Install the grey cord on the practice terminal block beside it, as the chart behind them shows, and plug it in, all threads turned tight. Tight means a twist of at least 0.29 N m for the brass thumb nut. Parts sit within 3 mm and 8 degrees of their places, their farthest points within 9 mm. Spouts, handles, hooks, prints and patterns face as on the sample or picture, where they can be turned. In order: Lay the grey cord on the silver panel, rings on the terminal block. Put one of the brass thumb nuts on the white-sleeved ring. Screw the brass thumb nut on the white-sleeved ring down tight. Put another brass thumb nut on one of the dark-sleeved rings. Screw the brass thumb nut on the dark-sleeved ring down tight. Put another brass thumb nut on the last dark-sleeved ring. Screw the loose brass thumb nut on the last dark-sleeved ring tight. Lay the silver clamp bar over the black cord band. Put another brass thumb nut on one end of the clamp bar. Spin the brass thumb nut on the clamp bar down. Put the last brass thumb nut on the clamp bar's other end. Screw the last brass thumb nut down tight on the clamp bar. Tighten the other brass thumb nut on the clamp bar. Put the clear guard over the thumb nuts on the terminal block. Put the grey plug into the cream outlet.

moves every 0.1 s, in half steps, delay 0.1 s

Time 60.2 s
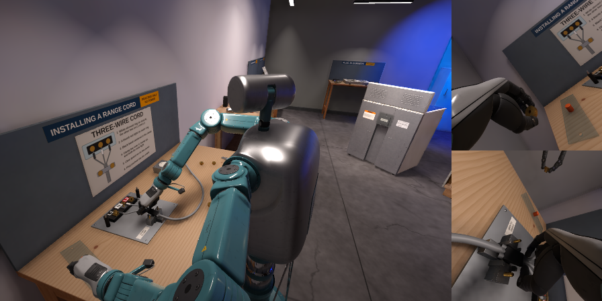C527 R418671435470592525437501422009t514529608i520562608m506545562e487581484 L407649346444577530575563480016t515470625i525439626m506440625e497583293

hold
hold
hold
Ri500488494
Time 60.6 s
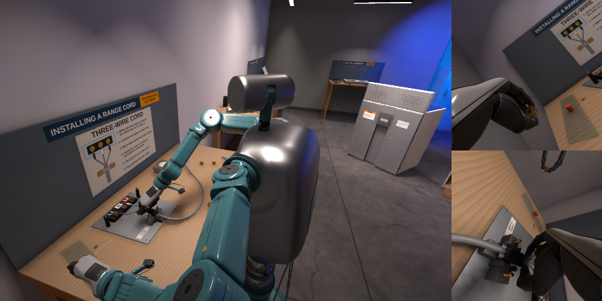C527 R418671435470592525437501423009t514529608i520562608m506545562e487581484 L407649346444577530575563480016t515470625i525439626m506440625e497583293

hold
Rt505512493
Re500510508
hold
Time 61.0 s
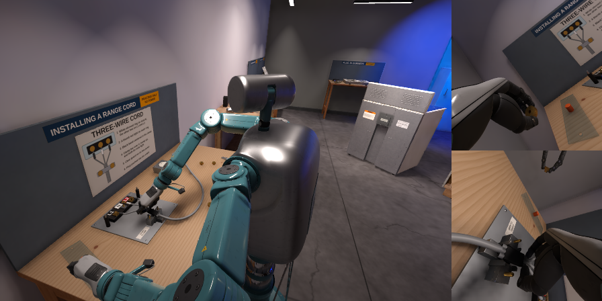C527 R418671435470592525437501422009t513529608i518562608m506545562e487581484 L407649346444577530575563480016t515470625i525439626m506440625e497583293

Lt501485496i497513496
R499502498e501514512
Re502516514
R500502500
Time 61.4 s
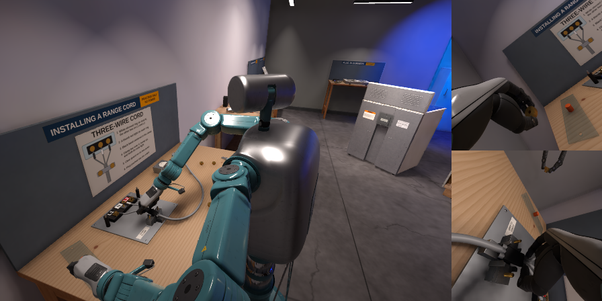C527 R418671435470592525437501422009t513529608i518562608m506545562e487583485 L407649346444577530575563480016t514470625i524439626m506439625e497583293

R500500500
hold
hold
hold
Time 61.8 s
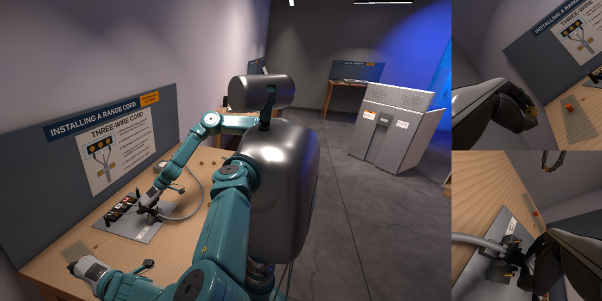C527 R418671435470592525437501422009t513529608i518562608m506545562e487584486 L407649346444577530575563480016t514470625i524439626m506439625e497583293

hold
hold
hold
R499500498 Lt504484496
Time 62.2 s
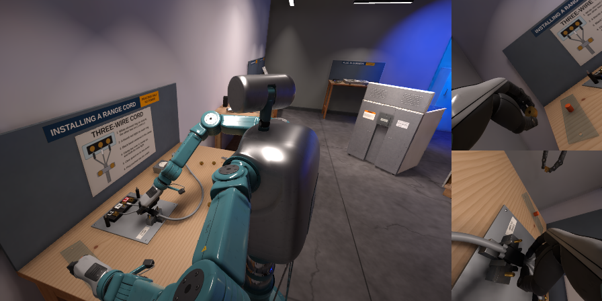C527 R418671435470592525437501422009t513529608i518562608m506545562e487584486 L407649346444577530575563480016t514470625i524439626m506439625e497583293

Re500514506
R501500496
hold
R499504498e502516508
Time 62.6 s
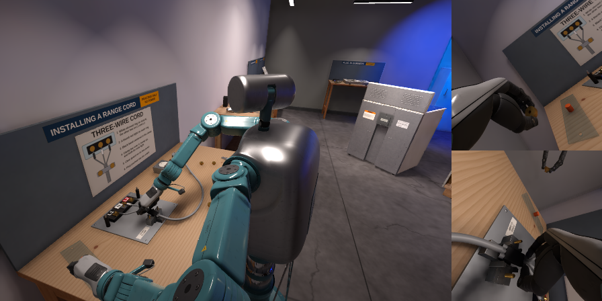C527 R419671435470592525437501422009t513529608i518562608m506545562e487586487 L407649346444577530575563480016t514470625i524439626m506440625e497583293

R499508498e503524510
Re502516506
hold
hold
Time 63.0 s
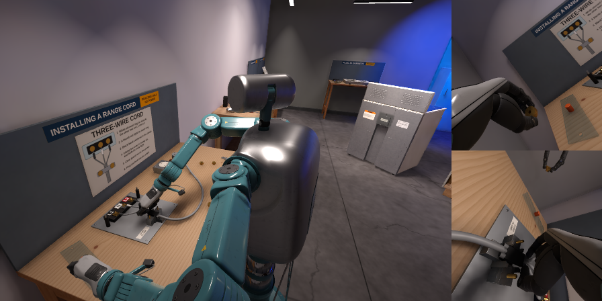C527 R418672435470592525437501422009t513529608i518562608m506545562e487589488 L407649346444577530575563480016t514470625i524439626m506440625e497583293

hold
hold
hold
hold
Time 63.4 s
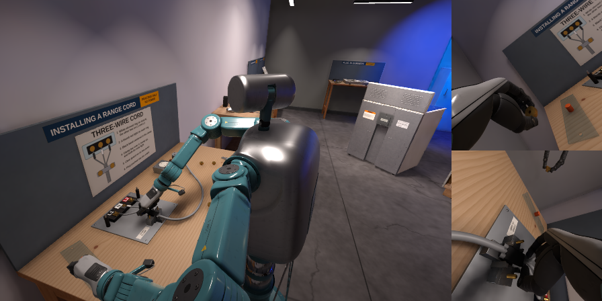C527 R419672435470592525437501422009t513529608i518562608m506545562e487589488 L407649346444577530575563480016t514470625i524439626m506440625e497583293

R499506498
R500512500e501520504
R500514500500494500500e502522508
R502512501500486500500e503514510
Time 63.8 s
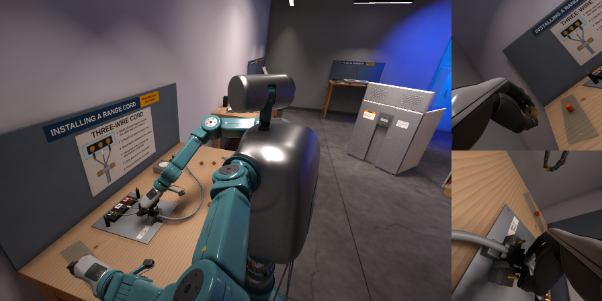C527 R418673435470592525437501422009t512530608i518562608m506545562e487590489 L407649346444577530575563480016t514470625i524439626m506440625e497583293

R501512502498480501500t506512494e503512512
R501512502498478501500e503512512
R502510501500478500500e502508508
R501506502501482502500e501502504
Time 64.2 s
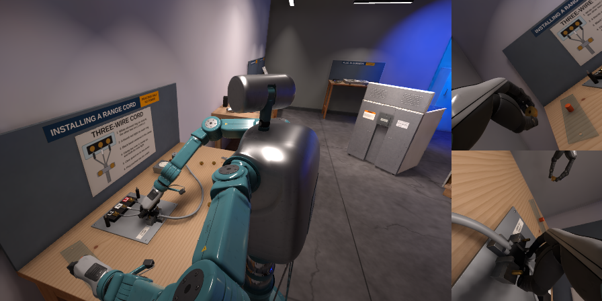C527 R419675435467592519450500414008t513530607i518562608m506545562e488592491 L407649346444577530575563480016t514470625i524439626m506440625e497583293

R499506502501490502500
hold
hold
R499506502500498500500e501510504
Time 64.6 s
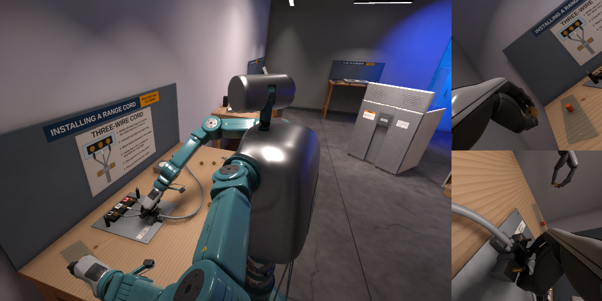C527 R418675435465592517456500410008t514530607i518562608m506545562e488592491 L407649346444577530575563480016t514470625i524439626m506440625e497583293

Rt504507496i502493496m500500503e502512506
R499506502500498500500t503500499i500501499m500499506
R499506502500498500500t502494501i499507500m500499510e504514507
R497498503500500500500t502493502i498507500m500499508e505514509
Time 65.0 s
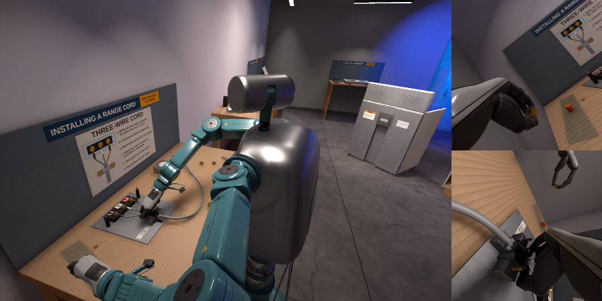C527 R418676435465592516457500410009t515530606i518564607m506544567e488593492 L407649346444577530575563480016t514470625i524439626m506440625e497583293

R495490504t502493502i499507501m500500506e503508510
R492474502500504500500t501497499i499503500e503500512
R492464502t500500498e504498515
R495460504i500499500e505496517
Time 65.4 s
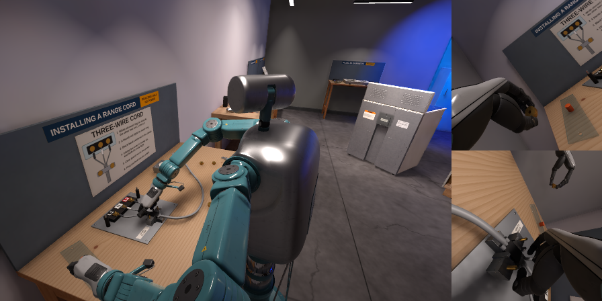C527 R417672435465592517456500410020t517522607i517571608m506544574e489595494 L407649346444577530575563480016t514470625i524439626m506440625e497583293

R499462502e503498516
R498466501e504498513
R501468502e504498515
R507464510499504502500e508496529
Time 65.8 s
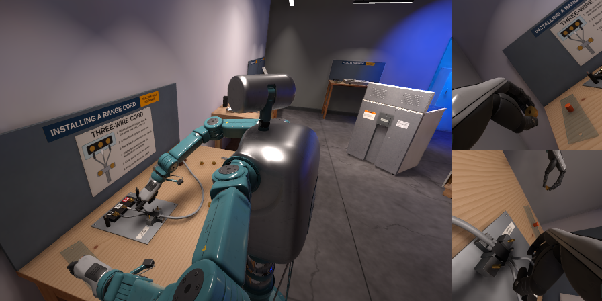C527 R417665435465592517456500410018t517523606i517570608m506544574e490594497 L407649346444577530575563480016t514470625i524439626m506440625e497583293

R517460524497508503500e516496547
R532460545493514506500e529498573
R548466565490520509500e543504592
R561478580486526510500
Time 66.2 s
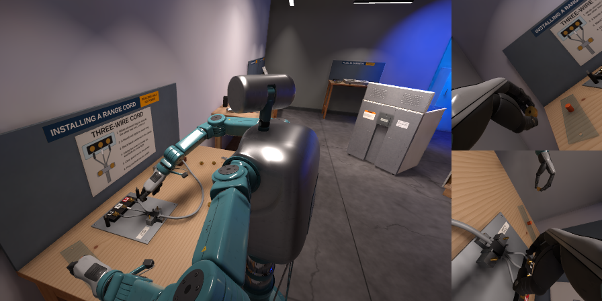C527 R422656442463591517449495414018t517523606i517570608m506544575e493594507 L407649346444577530575563480016t514470625i524439626m506440625e497583293

R567486589486530510500
R568492593484530511500
R567494593484530511500
R565498594486530510500
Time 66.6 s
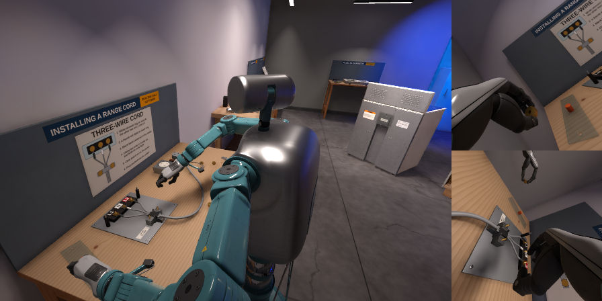C527 R436653461459590515433482428018t517523606i517570608m506544575e509600528 L407649346444577530575563480016t514470625i524439626m506440625e497583293

R561498597487530512500e608528563
R554498599487530512500
R548498603486528510500
R544500608486528510500
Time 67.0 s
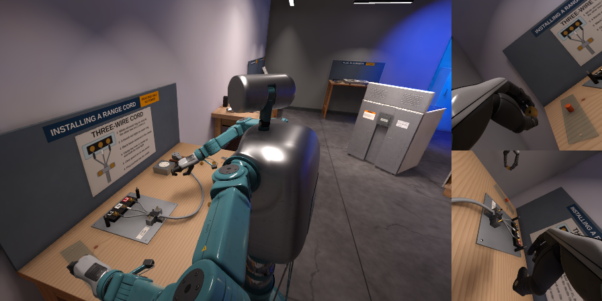C527 R448652481455588515422469446018t517523606i517570608m506544575e532607542 L407649346444577530575563480016t514470625i524439626m506440625e497583293

R543498612485530513500
R545498618485530513500e614488521
R549498625487530512500e613476515
R560496626487530512500e616470506
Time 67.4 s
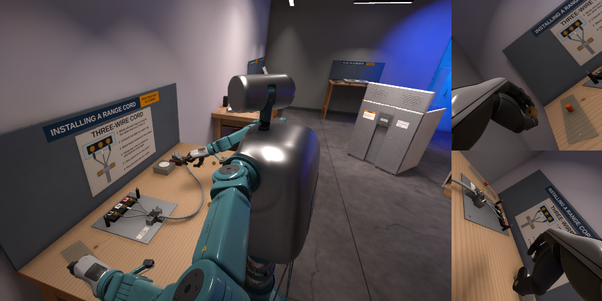C527 R458652506450585516416457468018t517523606i517570608m506544575e557607548 L407649346444577530575563480016t514470625i524439626m506440625e497583293

R571498623486530510500e616462498
R581498616484530511500e607450490
R590498609485530513500
R597498597487530512500
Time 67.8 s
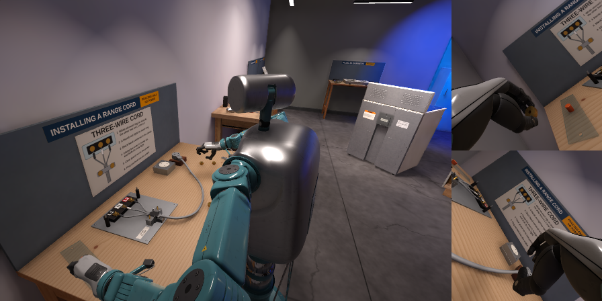C527 R474651531447583518415448492018t517523606i517570608m506544575e581599547 L407649346444577530575563480016t514470625i524439626m506440625e497583293

R600498586487530512500
R596496574485530513500
R594496566483530513500
R589496564485530513500e540458474
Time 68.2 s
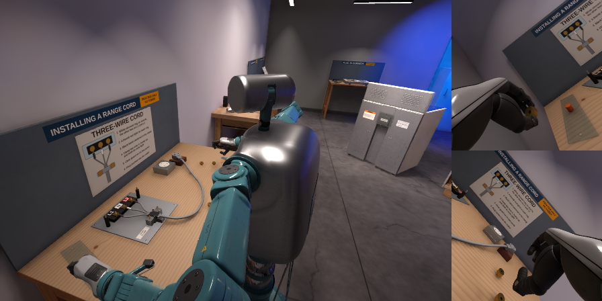C527 R495650549444580522421441515018t517523606i517570608m506544575e596583543 L407649346444577530575563480016t514470625i524439626m506440625e497583293

R583496565485530513500
R577496563484530511500
R571498559486528510500
R559500552488524510500
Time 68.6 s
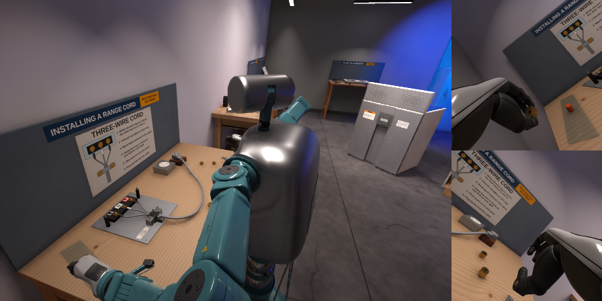C527 R512649562443578526432437538018t517523606i517570608m506544575e603575538 L407649346444577530575563480016t514470625i524439626m506440625e497583293

R544498544492518507500
R524498524495510504500
R507500508
hold
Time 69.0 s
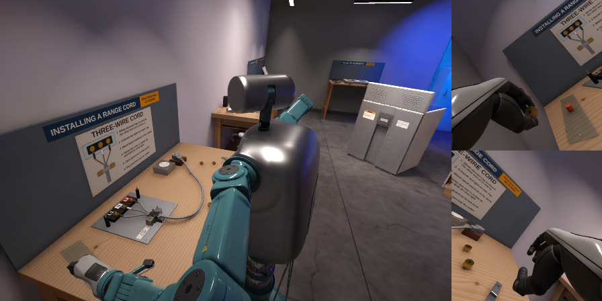C527 R520649569442577528440437548018t517523606i517570608m506544575e605572536 L407649346444577530575563480016t514470625i524439626m506440625e497583293

R498500501
R500500500 L499500504
L491500526499498496500
L482502553497496490500
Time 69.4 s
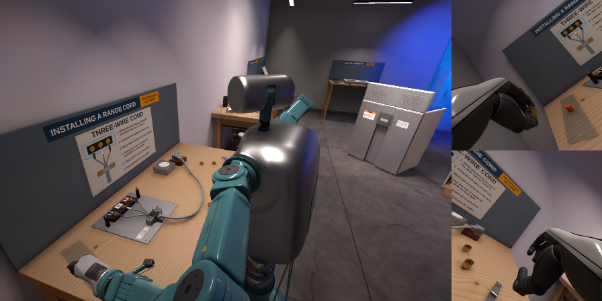C527 R520649569442577528440437548018t517523606i517570608m506544575e605572536 L407649347444577529575563480016t514470625i524439626m506440625e497583293

L474506583493494483500
L467508601492492479500
L464510612491492478500
L466512618491492476500
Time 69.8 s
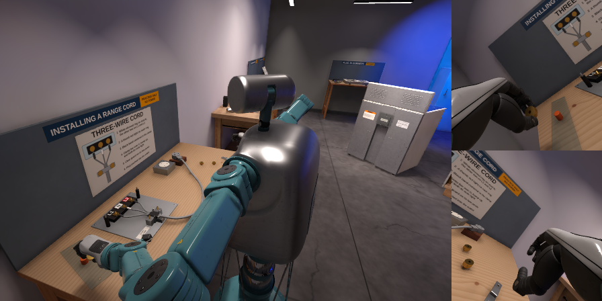C527 R520649569442577528440437548018t517523606i517570608m506544575e605572536 L401650365452584524583552481016t515470625i524439626m506440625e482584297

L475512624491492476500
L484510623491492476500
L488508622491492476500e395530591
L487510620491492476500e400520606
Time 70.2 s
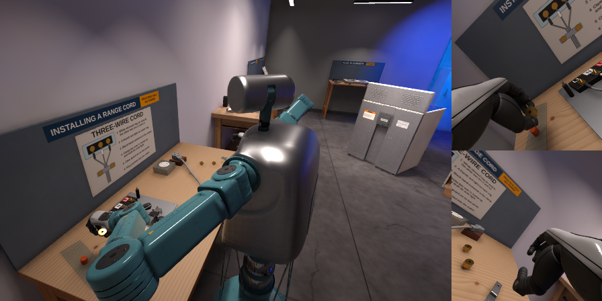C527 R520649569442577528439437548018t517523606i517570608m506544575e605572536 L397653390467593515592536483016t515470625i524439626m506440625e459593310

L483510620491494478500
L480510618491494478500
L478508619491492478500
L478510619491492478500
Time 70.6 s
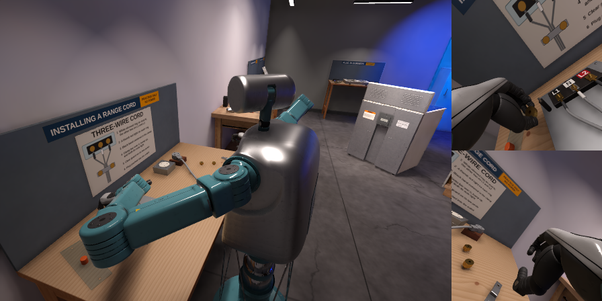C527 R520649569442577528439437548018t517523606i517570608m506544575e605572536 L394655415483598507597518487016t515470625i524439626m506440625e441597334

L478512611492494479500e464502629
L480518597493494483500e478502619
L484522575497496488500
L489528555498496492500
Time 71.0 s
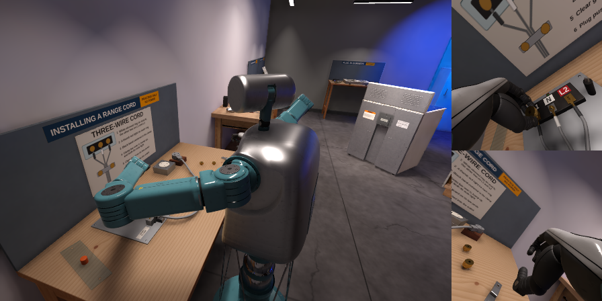C527 R520649569442577528439437548018t517523606i517570608m506544575e605572536 L390659437497600501600503491016t515470625i524439626m506440625e433598361

L492526536499498496500
L494522523499500498500
L497514511
hold
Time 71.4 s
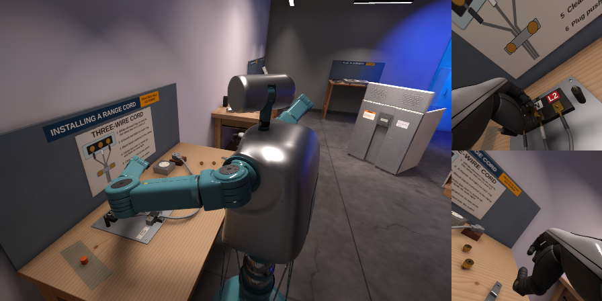C527 R520649569442577528439437548018t517523606i517570608m506544575e605572536 L389664444500600500600500492016t515470625i524439626m506440625e433601372

hold
hold
L499502498
L499504498500502500500
L499504496500506500500
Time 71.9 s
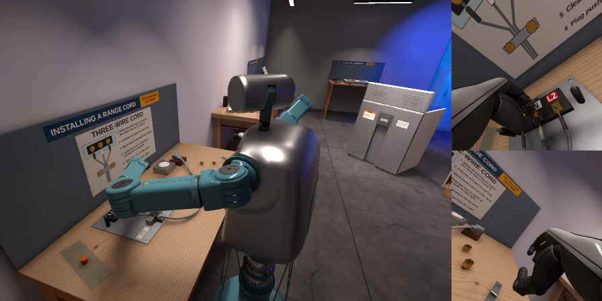C527 R520649569442577528439437548018t517523606i517570608m506544575e605572536 L389665444500600500600500492016t515470625i524439626m506440625e433601373

L499506496500512500500
L499508498500520500500
L500508500500526500500
L499506498500530500500
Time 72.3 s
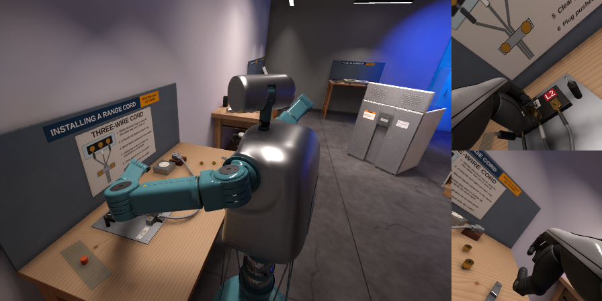C527 R520649569442577528439437548018t517523606i517570608m506544575e605572536 L388666443500600500598500481016t515470625i524439626m506440625e433602370

L500506500502534499500
L500508500502534499500e500494477
L500508500500532500500
L499504498500528500500
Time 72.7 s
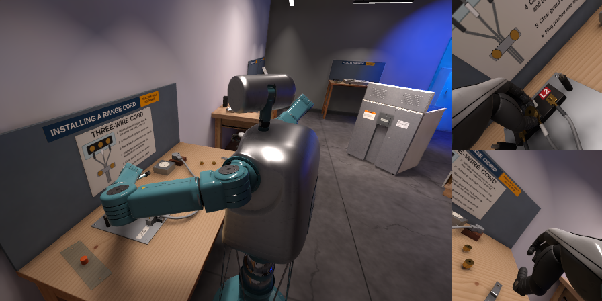C527 R520649569442577528439437548018t517523606i517570608m506544575e605572536 L388667443500600500591500458016t515470625i524439626m506440625e433602366

L500504500500522500500
L500502500500512500500
hold
hold
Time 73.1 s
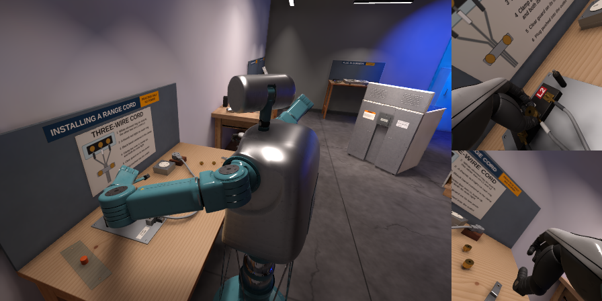C527 R520649569442577528439437548018t517523606i517570608m506544575e605572536 L388668443500600500584500446016t515470625i524439626m506439625e433601364

hold
hold
Le502510499
L502500499e507530496
Le513546494
